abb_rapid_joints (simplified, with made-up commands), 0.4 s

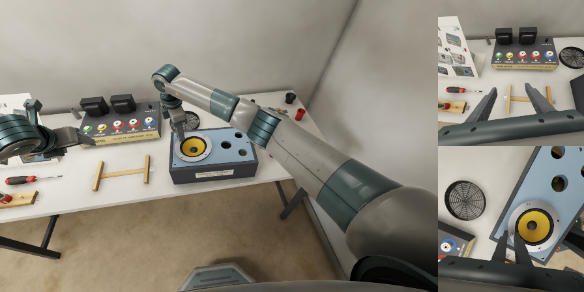R joints 65 -4 -65 64 -125 101 129, 660 91 134, -1 0 -100, -94 -34 1, 17. L joints 59 72 -70 127 -137 75 72, 585 425 211, 56 14 -82, 24 -97 0, 78. Torso joints 805. Base. Camera 131 -5 723, 61 -7 -79, -11 -99 0
T_ROB_R: MoveAbsJ [64.7,-3.7,-64.6,64.3,-124.8,100.8,129.1], v10, fine, tool0;
T_ROB_R: g_MoveTo 17.4;
T_ROB_L: MoveAbsJ [59.1,72.4,-70.4,127.2,-136.6,75.0,72.5], v10, fine, tool0;
T_ROB_L: g_MoveTo 77.9;
Set_torso [805.1];
Set_base [0.0,0.0,0.0];

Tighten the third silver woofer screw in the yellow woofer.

T_ROB_R: MoveAbsJ [68.8,-1.9,-72.6,64.9,-117.3,96.2,70.1], v80, fine, tool0;
T_ROB_R: g_MoveTo 22.7;
T_ROB_L: MoveAbsJ [59.1,72.5,-70.3,127.2,-136.5,75.1,72.5], v10, fine, tool0;
Set_base [-0.2,0.0,0.0];
